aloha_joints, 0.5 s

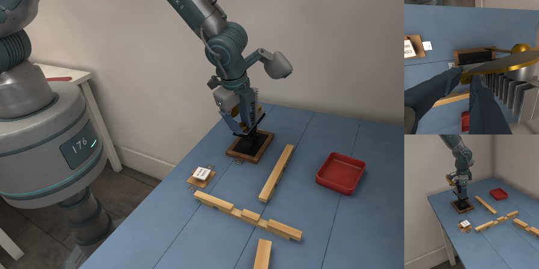R joints -6 49 95 26 31 23, 641 117 921, 10 24 -97, 62 75 25, 22. Torso joints 278. Base. Camera 733 -509 1340, -28 77 -58, 96 25 -12
[-0.099, 0.852, 1.655, 0.447, 0.548, 0.405, 0.24, 0.278, 0.000, 0.000, 0.000]

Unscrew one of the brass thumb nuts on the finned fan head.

[-0.096, 0.893, 1.561, 0.385, 0.718, -0.129, 0.11, 0.278, 0.000, 0.000, 0.000]
